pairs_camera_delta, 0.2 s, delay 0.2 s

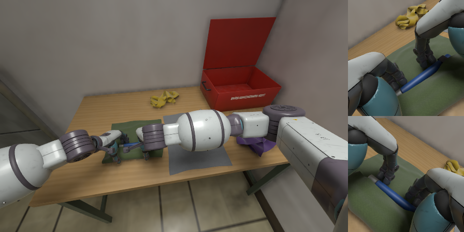R -152 159 680, -11 73 68, -36 -67 65, 94, tips 22 1 153, 30 121 155, 6 111 155. L -260 171 670, 12 71 70, -4 70 -71, 88, tips 21 -5 153, 30 -115 155, 6 -112 154. Base. Head -12 45. Camera 1421, 0 -71 -71

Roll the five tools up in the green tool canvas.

R: position x=-1 y=-8 z=+0 rotation rx=-6.5 ry=+0.7 rz=-0.7 grip=-6 thumb thumb_x=-1 thumb_y=+5 thumb_z=+0 index index_x=+0 index_y=-1 index_z=+0 middle middle_x=+0 middle_y=-3 middle_z=+0 | L: position x=-1 y=-8 z=+0 rotation rx=-6.9 ry=+0.6 rz=-0.6 grip=-15 thumb thumb_x=+0 thumb_y=-7 thumb_z=+0 index index_x=+0 index_y=+7 index_z=+0 middle middle_x=+0 middle_y=+4 middle_z=+0 | base forward=+0 left=+0 turn_left=+0.0
